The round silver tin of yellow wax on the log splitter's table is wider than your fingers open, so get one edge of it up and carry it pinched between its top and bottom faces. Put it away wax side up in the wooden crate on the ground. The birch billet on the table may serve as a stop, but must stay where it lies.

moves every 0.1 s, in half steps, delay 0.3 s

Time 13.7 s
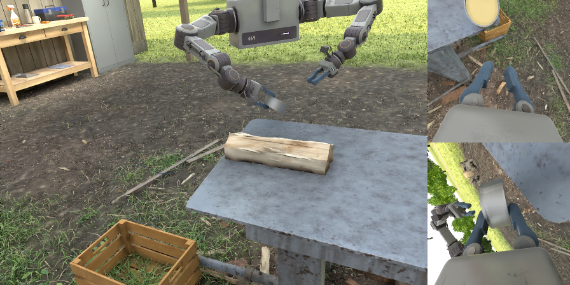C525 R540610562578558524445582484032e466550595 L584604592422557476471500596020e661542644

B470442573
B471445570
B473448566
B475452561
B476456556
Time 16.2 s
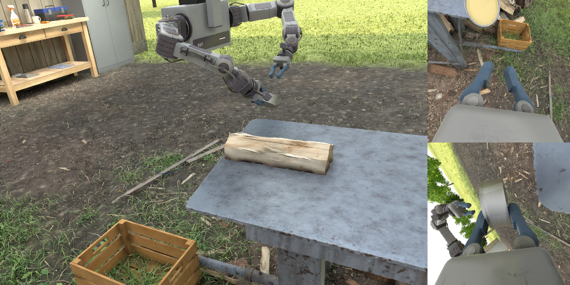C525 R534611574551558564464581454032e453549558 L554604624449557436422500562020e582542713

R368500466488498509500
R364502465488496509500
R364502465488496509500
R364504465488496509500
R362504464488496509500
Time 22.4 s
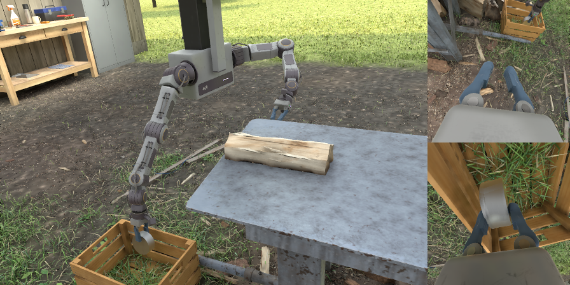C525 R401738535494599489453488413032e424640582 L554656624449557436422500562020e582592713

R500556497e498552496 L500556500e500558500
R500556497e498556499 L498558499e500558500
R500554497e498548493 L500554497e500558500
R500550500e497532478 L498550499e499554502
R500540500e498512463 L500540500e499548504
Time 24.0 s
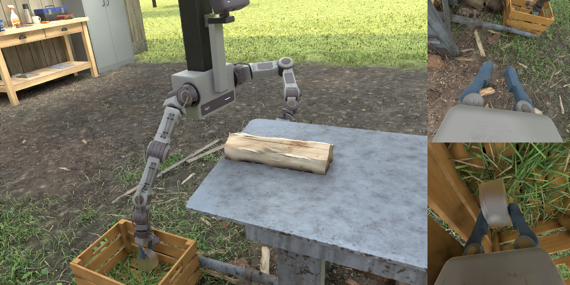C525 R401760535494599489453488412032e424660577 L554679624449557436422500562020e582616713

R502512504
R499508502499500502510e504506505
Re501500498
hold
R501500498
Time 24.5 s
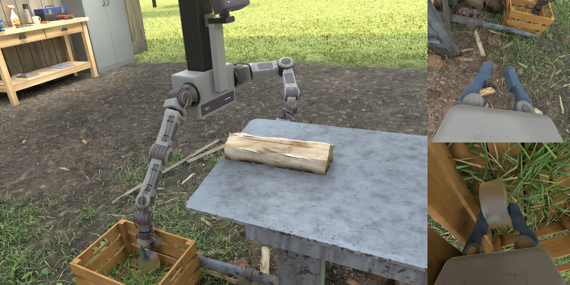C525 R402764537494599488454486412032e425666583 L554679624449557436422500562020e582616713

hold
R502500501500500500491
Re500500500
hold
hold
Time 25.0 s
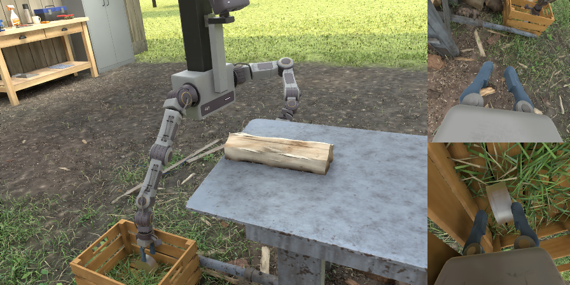C525 R402764536493599488454486412042e425666582 L554679624449557436422500562020e582616713

hold
hold
hold
hold
R500500500500500500528
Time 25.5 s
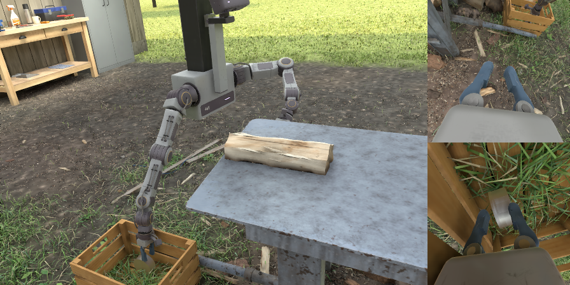C525 R402764536493599488454486412033e425666582 L554679624449557436422500562020e582616713

hold
hold
hold
hold
hold
hold
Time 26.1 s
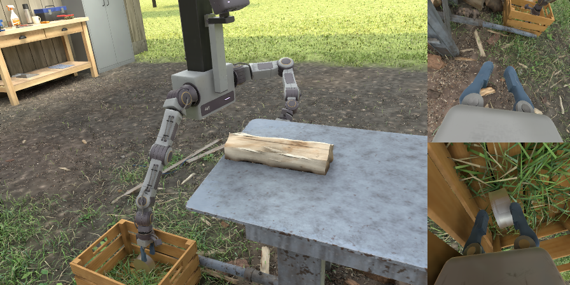C525 R402764536493599488454486412042e425666582 L554679624449557436422500562020e582616713

hold
R497500500497500500510
R477500500492500504500e492504511
R456502499483500510500e487508520
R446504485467500517500e490502507
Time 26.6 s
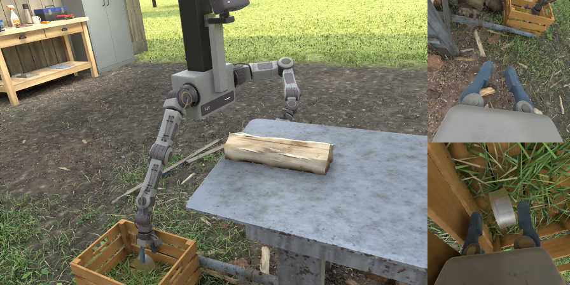C525 R402764536493599488454486412061e425665582 L554679624449557436422500562020e582616713

R451502465450500527500e502502501
R454480438429500537500e511496488
R457454417417500543500
R469438431432500537500
R484434465458500523500
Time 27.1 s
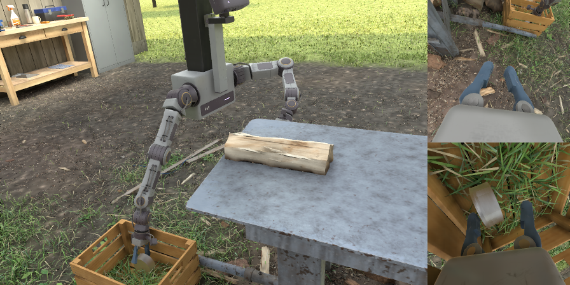C525 R392764531480590462458457420071e424666583 L554679624449557436422500562020e582616713

R494432491480500513500
R500416503488500509500
R504402508490500507500
R506390515488500506500
R507386518488500506500
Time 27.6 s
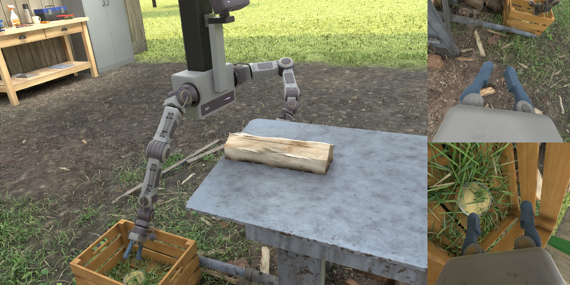C525 R388752523467570437468429438071e424659576 L554679624449557436422500562020e582616713

R507386518488500506500
R506388515488500506500
R505396514489500504500
R507408510489500504500
R504430508
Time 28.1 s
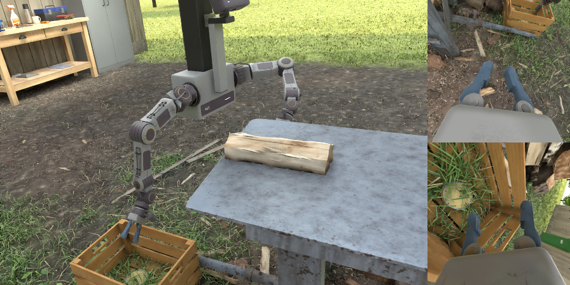C525 R390729526464563431471422444071e413634569 L554679624449557436422500562020e582616713

R505452504493500502500
R502474501
hold
hold
hold
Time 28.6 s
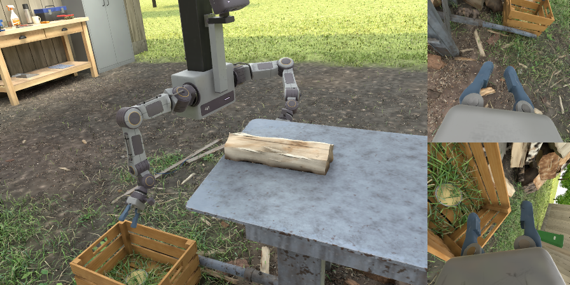C525 R391713528462558428473418449071e401619576 L554679624449557436422500562020e582616713

hold
hold
hold
hold
hold
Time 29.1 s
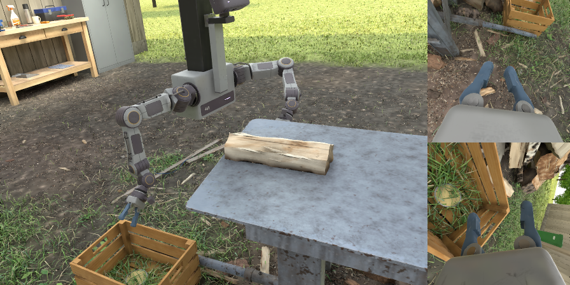C525 R391712528462557427474418450071e400619577 L554679624449557436422500562020e582616713

hold
hold
hold
hold
hold
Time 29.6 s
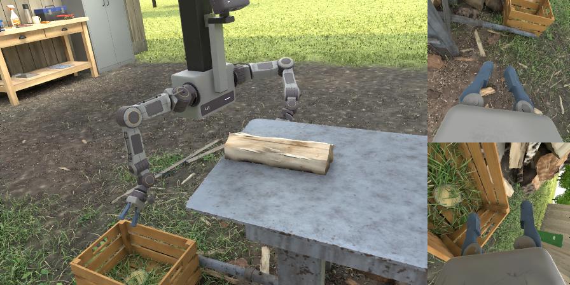C525 R391712528462557427474418450071e400619577 L554679624449557436422500562020e582616713

done
